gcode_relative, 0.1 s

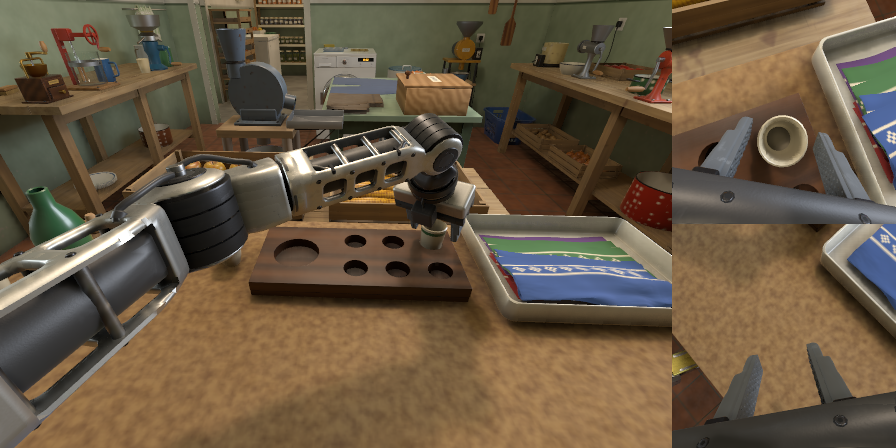R 376 -265 934, 12 40 -91, 95 -30 0, 46. L 638 -22 846, 46 -16 -87, -34 -94 0, 62. Base. Head 15 33. Camera 126 23 1166, 81 22 -54, 26 -97 0

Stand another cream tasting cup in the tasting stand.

T2 G91 G1 X-5.7 Y4.3 Z9.5 A0.0 B0.0 C0.2 S62.4
